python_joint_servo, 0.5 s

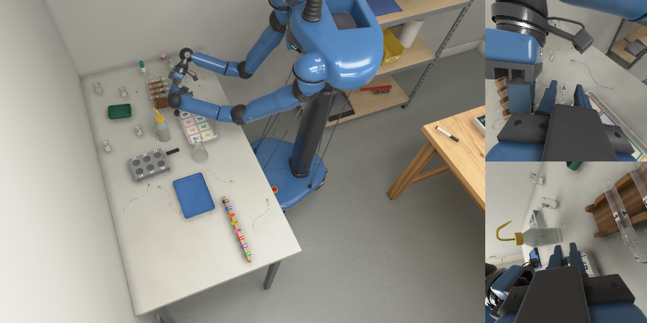R joints 13 19 92 47 -84 7, 642 -182 110, 49 63 -60, -2 -68 -73, 17. L joints -23 40 58 53 -92 -100, 557 -180 120, -27 -75 -60, -83 50 -26, 36. Torso joints 632. Base. Camera 557 1199 1616, -12 -51 -85, -98 18 3
right.servo_j([0.231, 0.337, 1.599, 0.817, -1.471, 0.129])
right.gripper.move(0.017)
left.servo_j([-0.401, 0.706, 1.010, 0.929, -1.611, -1.748])
left.gripper.move(0.036)
torso.move(0.632)
base.move(0.000, 0.000, 0.000)

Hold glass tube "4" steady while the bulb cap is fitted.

right.servo_j([0.218, 0.357, 1.597, 0.756, -1.497, 0.107])
right.gripper.move(0.000)
left.servo_j([-0.356, 0.653, 1.220, 0.947, -1.732, -1.641])
